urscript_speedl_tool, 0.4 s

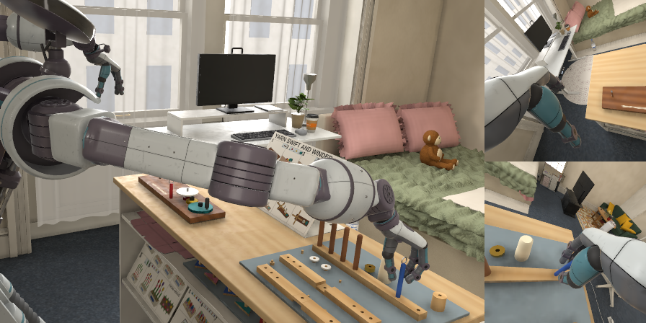R 464 659 1223, 0 100 -1, 99 0 10, 21, tips 21 37 154, 34 78 155, 9 78 155. L -501 374 2027, 0 100 0, -38 0 -93, 119, tips 21 14 152, 30 -130 154, 6 -130 154. Base. Camera 755, 2 29 96, 100 -7 0

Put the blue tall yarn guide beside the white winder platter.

speedl(in_tool([0.000, 0.001, 0.026, 0.00, 0.00, 0.00]), a=5) # right
rq_move(211) # right
set_thumb([0.000, 0.000, 0.000]) # right
set_index([0.000, 0.000, 0.000]) # right
set_middle([0.000, 0.000, 0.000]) # right
speedl(in_tool([0.000, 0.000, 0.000, 0.00, 0.00, 0.00]), a=5) # left
rq_move(0) # left
set_thumb([0.000, 0.000, 0.000]) # left
set_index([0.000, 0.000, 0.000]) # left
set_middle([0.000, 0.000, 0.000]) # left
set_base([0.000, 0.000, 0.000])
